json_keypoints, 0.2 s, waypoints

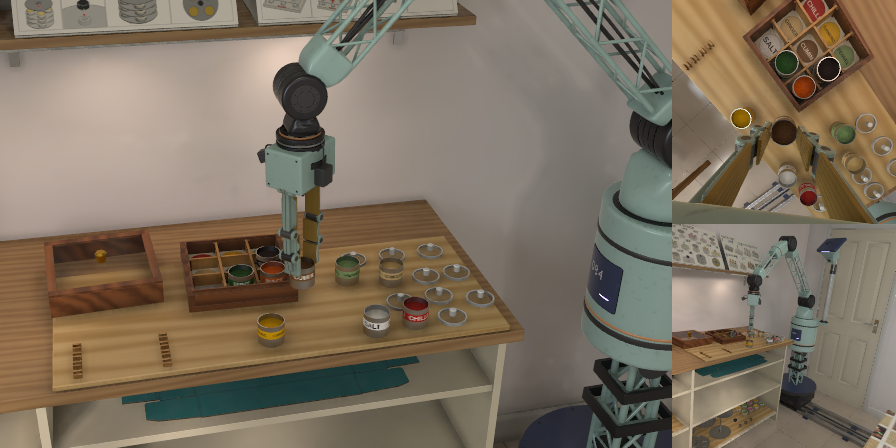R 828 24 145, -1 1 -100, -73 -68 0, 50. Camera 1190 1565 1066, -24 -85 -47, -97 26 2
{"arm": {"points": [830.1, 22.9, 265.3, 853.8, 48.1, 145.2, 802.9, 0.7, 145.4]}}

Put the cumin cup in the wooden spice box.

{"arm": {"points": [864.9, -33.2, 275.3, 886.5, -12.5, 155.3, 842.8, -53.2, 155.3]}}
